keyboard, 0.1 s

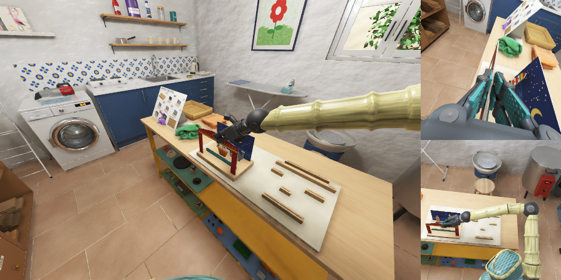R 46 362 581, -53 64 56, 72 0 69, 8. Base. Camera 573, 0 54 84, 100 0 0

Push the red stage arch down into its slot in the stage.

> r1
